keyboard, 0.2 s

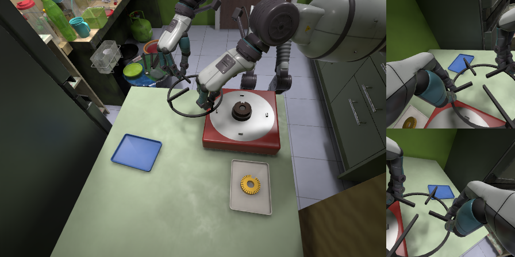R -87 427 517, 6 98 -18, -81 -6 -58, 1, tips 21 45 153, 30 66 155, 5 67 154. L 10 428 385, -16 98 12, 81 7 58, 1, tips 21 -46 154, 30 -66 156, 6 -67 154. Camera 602, -8 84 54, 100 9 0

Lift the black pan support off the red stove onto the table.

R> a28 f12 w8 x1 L> a28 f12 w8 x1
